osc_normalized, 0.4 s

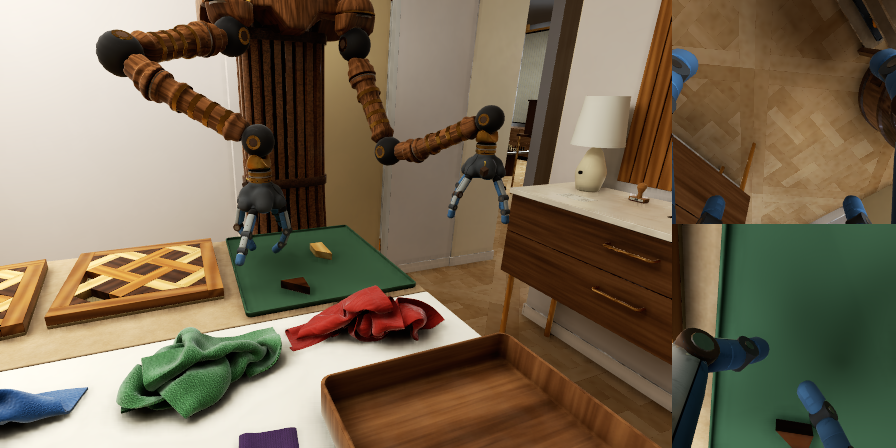R 595 -297 72, 0 0 -100, 61 79 0, 46, tips 0 -33 179, 146 0 157, 0 33 179, -146 0 158. L 680 392 118, 0 0 -100, 0 -100 0, 195, tips 0 110 179, 110 0 179, 0 -110 179, -110 0 179. Base. Camera 1557 -540 466, -85 41 -32, 43 90 1

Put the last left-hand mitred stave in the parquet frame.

[-0.105, 0.645, -0.003, 0.001, 0.002, 0.529, 0.53, 0.000, 0.000, 0.000, 0.000, 0.000, 0.000, 0.000, 0.000, 0.000, 0.000, 0.000, 0.000, 0.001, 0.002, -0.002, 0.000, 0.000, 0.000, -1.00, 0.000, 0.000, 0.000, 0.000, 0.000, 0.000, 0.000, 0.000, 0.000, 0.000, 0.000, 0.000, 0.000, 0.000, 0.000]
